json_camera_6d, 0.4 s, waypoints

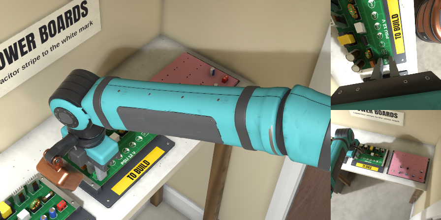R -141 125 1032, 2 64 77, 77 47 -42, 17. Camera 873, 3 -68 -73
{"arm": {"position": [-0.141, 0.125, 1.032], "rotation": [0.632, -0.606, 0.483, 0.775, 0.475, -0.418], "gripper": 0.017}}

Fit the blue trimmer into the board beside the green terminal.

{"arm": {"position": [-0.043, 0.041, 1.085], "rotation": [0.632, -0.586, 0.506, 0.775, 0.476, -0.416], "gripper": 0.016}}
